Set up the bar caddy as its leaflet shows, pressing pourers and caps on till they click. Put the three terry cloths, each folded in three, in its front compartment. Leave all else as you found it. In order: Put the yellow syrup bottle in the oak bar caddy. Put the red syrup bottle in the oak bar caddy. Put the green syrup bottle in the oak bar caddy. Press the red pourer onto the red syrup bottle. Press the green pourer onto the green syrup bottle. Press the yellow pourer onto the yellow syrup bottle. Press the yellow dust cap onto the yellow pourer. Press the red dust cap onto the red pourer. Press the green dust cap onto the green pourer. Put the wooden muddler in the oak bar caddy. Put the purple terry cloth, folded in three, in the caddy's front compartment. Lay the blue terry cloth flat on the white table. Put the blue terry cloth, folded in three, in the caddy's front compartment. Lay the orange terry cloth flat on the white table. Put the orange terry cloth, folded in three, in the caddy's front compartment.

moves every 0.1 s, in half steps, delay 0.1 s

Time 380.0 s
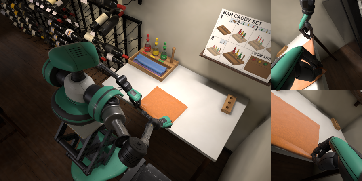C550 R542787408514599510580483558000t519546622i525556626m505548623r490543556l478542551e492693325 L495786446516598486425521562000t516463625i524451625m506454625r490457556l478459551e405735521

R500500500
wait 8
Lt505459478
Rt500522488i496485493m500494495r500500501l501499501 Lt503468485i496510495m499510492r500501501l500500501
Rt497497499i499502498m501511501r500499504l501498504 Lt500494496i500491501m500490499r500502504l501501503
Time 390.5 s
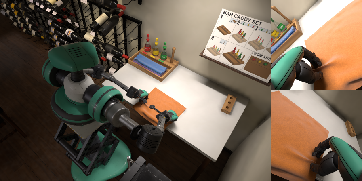C550 R550789419500600500569499572020t514526625i524560626m506562626r490540566l479539559e511690338 L509790459500600500431500428013t515470625i524442626m507441625r490460566l479461560e426744497

Rt501507500i500493500m500495500 Lt500493499i500507499m500505500
Rt500508499i500493499m500495500 Li500506499m500505500
Rt500508499i500492498m500495499 Lt500498500i499506499m500505500
R500506500t500508499m500495500 Li499501500m500506500
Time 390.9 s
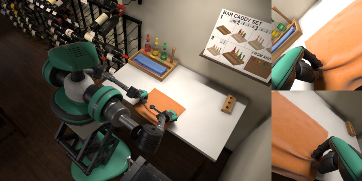C550 R550789419500600500569499572007t515532625i524552626m506556625r490540566l479539559e511690338 L509790459500600500431500428004t515467625i525449626m507446626r490460566l479461560e426744497

Rt500503499m500495500 Lt500498499m499507499
Ri499500500m500495500 Lt500489497i498505498m499504497
Ri499500500m500494500 Lt502473491i496512495m498510494r500499498l500500498
Rt501511497i498497499m500497498 Lt505460481i494519491m498516489r500500497l500500497
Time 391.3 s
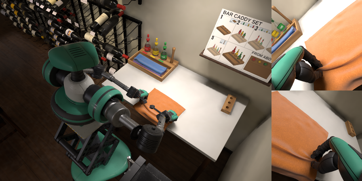C550 R550789419500600500569499572004t515531625i524550625m506551626r490540566l479539559e511690338 L509790459500600500431500428003t515468625i524450626m506449625r490460566l479461560e426744497

Rt503526491i497490496m499491494r500501498l500501498 Lt506457478i494521490m498519488r500500497
Rt505539482i495483492m498485490r500500497l500500497 Lm499519488r500500497l501500497
Rt506543478i494481490m497482488r500500497l501500497 Lt506458477r500500497
Rr500500497l501501498 Lt506457477i493521489r500500497l501499498
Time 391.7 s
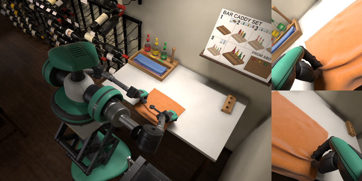C550 R550789419500600500569499572001t515534625i523549625m507551625r490540564l479539557e511690338 L509790459500600500431500428001t515466625i524450626m506450625r490460562l479461556e426744497

Rm498481488r500500497l501501498 Lm498519488r500500497l500500498
Rr500500497l500500498 Ll500500498
Rt506542478r500500497l500500498 Lr500499497l500500498
Ri493481490r500500497l500500498 Ll500499498
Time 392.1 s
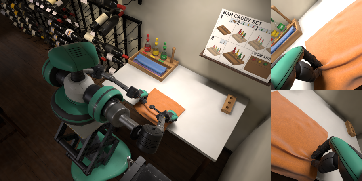C550 R550789419500600500569499572000t515535625i524549625m506551625r491540560l479540554e511690338 L509790459500600500431500428000t515465625i524450626m506449625r490460559l479460554e426744497

Rl500501498
R502506499r499501498l500501498 Lr500499499l500499499
Rm498481488 Ll500499499
Rl500501499 Lr500499499
Rr500501499 Lr500499499
Lr499499499
Rr500501499
Rr500501499 Lr500499500
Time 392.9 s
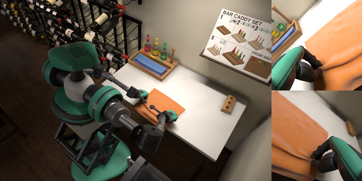C550 R550789419500600500569500572000t515535625i524549625m507551625r490542556l478542551e511690338 L509790459500600500431500428000t515465625i524450626m506449625r490458556l478459551e426744497

Rr500502499 Lr500499500
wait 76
R500504500 L501504502
R504492503 L503492505
R508478507 L506476508500498500500
R513466511 L510464511
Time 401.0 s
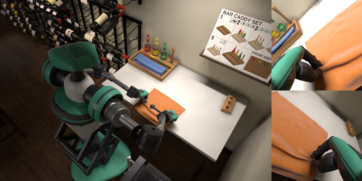C550 R551788419500600500569500572000t515535625i525549625m507551625r490543556l478542551e510690338 L509789459500600500431500428000t515465625i524450626m506450625r490457556l478459551e426744497

R512460514 L511458512e513470511
R513458516 L512458514e516456519
R515458517502498499500 L513456516502500499500e516450519
R517458520503498496500 L516456519504500495500e514452518
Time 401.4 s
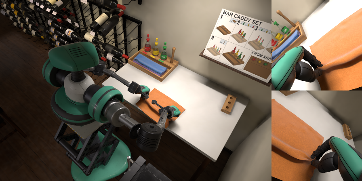C550 R553780423500600500569500572000t515535625i525549625m507551625r490543556l478542551e510687339 L512780462500600500431500427000t515465625i524450626m506450625r490457556l478459551e429738499

R520456526504498495500 L518456522506498495500e512460514
R522456529 L521456527504498495500e509464513
R524456533505500497500 L523454531504500495500e507454514
R524454537504500495500 L523454535506500495500e506454515
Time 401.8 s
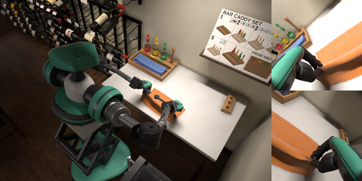C550 R558771428503600502568496573000t516535625i525549625m507551625r490543556l478542551e510686339 L516771468503600504432505427000t515465625i524450626m506450625r490457556l478459551e431729502

R526452536506498495500 L521454536508498494500e504464512
R522452538506498495500 L521454536505498493500e502466512
R522450538506500495500 L519450537505498493500e501452515
R517450541504500495500m497480488 L516448539508498494500e497454515
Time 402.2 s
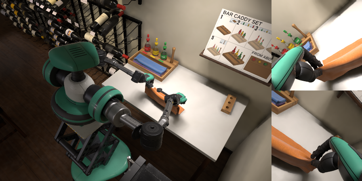C550 R563761436506600507568491573000t516536625i525549625m507551625r490543556l478542551e512688340 L521761475508599508433511427000t515465625i524450626m506450625r490457556l478459551e432720505

R515446542506498495500 L511444539508500494500e494464514
R513442543506498495500 L510442540506500495500e490464516
R510442545506498495500 L507442544506498495500e490450519
R507440548506498495500 L506440546505498493500e486450521
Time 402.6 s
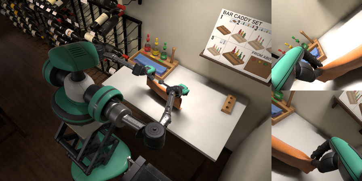C550 R567750446510599511566486573000t516536625i525549625m507551626r490543556l478542551e516693343 L524750484512598514434518427000t515465625i524450626m506450625r490457556l478459551e431712509

R504442552505498493500 L503442548506500495500
R501446554507500492500 L499444550506500495500
R498450553508500494500 L497450551506498495500
R495458555506498495500 L494456553506498495500
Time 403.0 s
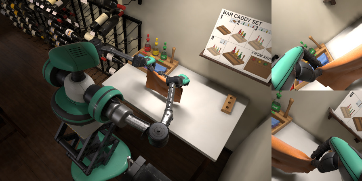C550 R568737458515598516565478573000t516536625i525549625m507551626r490543556l478542551e523705351 L524737496516597519436525428000t515465625i525450626m506450625r490457556l478459551e427702514

R493462556506498495500 L490462555506498495500
R488466560506498495500 L487466558504498495500
R486466564504498495500 L485466562504498495500e468486526
R480470566504498495500t505541478 L480468565e464482526
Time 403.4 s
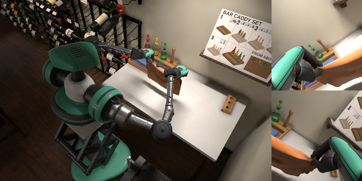C550 R566730469518596520564473572000t516536625i525549625m507551626r490543556l478542551e527713359 L523730507519596522437529428000t515465625i525450626m506450625r490457556l478459551e422701517

R477472568504498495500i492480490 L476470567504498498500e462492527
R475472569504498495500 L474472567504498495500e464506526
R475478569504498495500 L474478567e461508525
R475480569505498493500t505542478m497479487 L472480568503498496500e460500523
